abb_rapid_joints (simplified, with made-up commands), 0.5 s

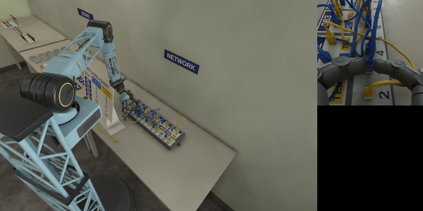R joints -16 80 0 89 -49 67 -99, 576 -55 73, -32 -81 -50, -93 37 0, 8, tips 0 -17 156, 30 107 171, 0 14 159, -30 101 174. Torso joints 772. Base. Camera -250 -558 1050, 68 26 -69, 41 -91 6
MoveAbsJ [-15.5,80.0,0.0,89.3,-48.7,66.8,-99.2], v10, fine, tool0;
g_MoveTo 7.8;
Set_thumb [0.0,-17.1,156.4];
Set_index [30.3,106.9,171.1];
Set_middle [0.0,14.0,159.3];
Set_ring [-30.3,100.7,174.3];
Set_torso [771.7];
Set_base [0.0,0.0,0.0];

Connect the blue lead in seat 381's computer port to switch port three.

MoveAbsJ [-15.5,80.6,0.0,88.6,-48.7,66.9,-99.3], v10, fine, tool0;
g_MoveTo 0.0;
Set_thumb [0.0,-3.0,148.5];
Set_index [30.3,107.7,170.5];
Set_middle [0.0,-10.3,144.1];
Set_ring [-30.3,100.9,174.1];
